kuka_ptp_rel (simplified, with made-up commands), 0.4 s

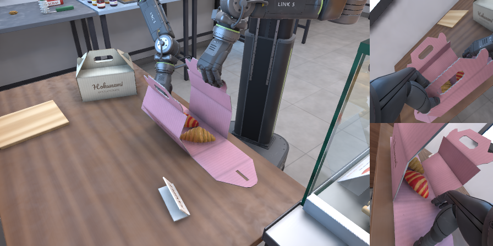R joints 90 29 -125 89 42 -33 77, 586 -100 12, 3 1 -100, 94 34 3, 81, tips 13 -10 102, 18 88 105, 3 90 105, -11 90 102, -24 87 86. L joints 87 26 -84 74 76 -74 28, 615 91 180, -23 9 -97, -90 35 25, 0, tips 14 -26 103, 17 -35 103, 5 -35 103, -10 -38 102, -23 -39 92. Torso joints 710. Base. Camera 1209 402 539, -66 -45 -60, -56 83 -1

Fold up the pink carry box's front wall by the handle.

R: PTP_REL {A1 0.03, A2 0.10, A3 0.04, A4 0.18, A5 -0.14, A6 -0.09, A7 0.09}
R: GRIP(72.0)
L: PTP_REL {A1 -2.69, A2 0.62, A3 0.11, A4 1.22, A5 -6.54, A6 9.37, A7 2.46}
